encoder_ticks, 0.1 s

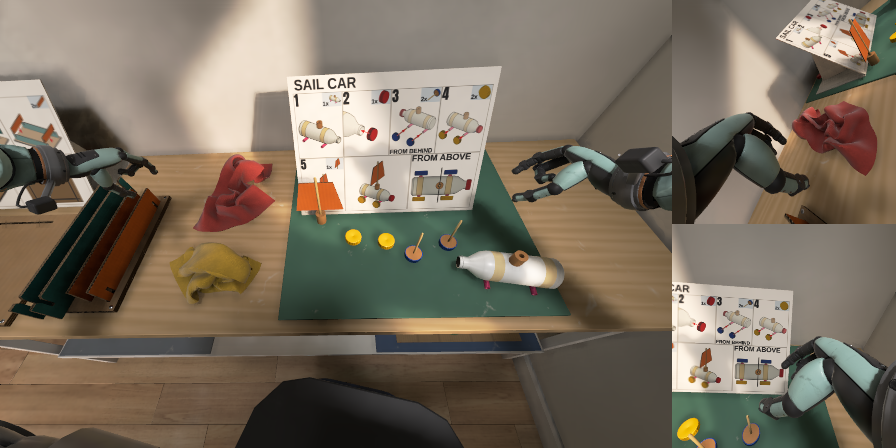R joints 37 59 -3 125 86 -86 96, 522 -205 207, 11 63 -77, 99 -17 0, 32, tips 13 9 104, 13 70 105, 5 37 62. L joints -18 86 27 96 131 -49 -27, 473 504 149, 24 -11 -97, -87 41 -26, 33, tips 13 -8 104, 13 -71 105, 5 -37 63. Torso joints 162. Base. Head 11 42. Camera 191 17 514, 55 15 -82, 19 -98 -5
2469,2718,2008,3475,3027,1072,3139,32,13,9,104,13,70,105,5,37,62,1848,3024,2359,3144,3539,1485,1742,33,13,-8,104,13,-71,105,5,-37,63,162,0,0,2048,2177,2530

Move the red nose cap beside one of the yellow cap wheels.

2470,2717,2007,3475,3027,1072,3140,32,13,8,104,13,70,105,5,37,62,1849,3024,2358,3143,3539,1485,1741,33,13,-8,104,13,-71,105,5,-36,63,162,-6,30,1968,2177,2530
